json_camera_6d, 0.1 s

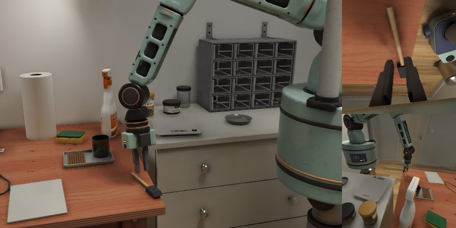R -83 174 1097, 9 99 13, 86 -14 49, 17. Camera 508, 0 -96 -28
{"arm": {"position": [-0.083, 0.174, 1.097], "rotation": [-0.506, -0.067, 0.860, 0.858, -0.143, 0.494], "gripper": 0.017}}

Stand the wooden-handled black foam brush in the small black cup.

{"arm": {"position": [-0.087, 0.204, 1.115], "rotation": [-0.509, -0.068, 0.858, 0.857, -0.142, 0.496], "gripper": 0.017}}
